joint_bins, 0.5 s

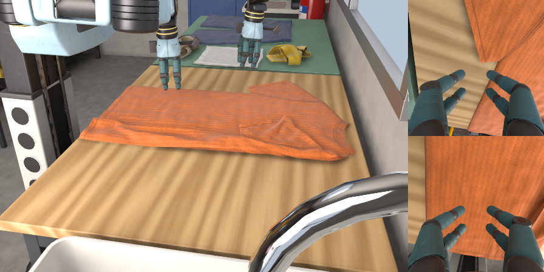R joints 90 10 -99 114 -96 80 -1, 310 54 923, 4 4 -100, 27 -96 -3, 36, tips 19 -26 131, 19 26 131, -19 26 131, -19 -26 131. L joints 99 50 -109 89 -79 82 -35, 498 266 931, -12 -2 -99, 32 -95 -2, 36, tips 18 26 131, 19 -26 131, -19 -26 131, -19 26 131. Torso joints 704. Base. Camera 674 -1006 1335, -22 86 -47, 97 24 -1

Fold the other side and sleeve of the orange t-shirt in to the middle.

117 87 127 121 131 131 176 83 128 128 128 128 128 128 128 128 128 128 128 128 116 98 130 55 134 125 105 81 128 128 128 128 128 128 128 128 128 128 128 128 127 128 128 128
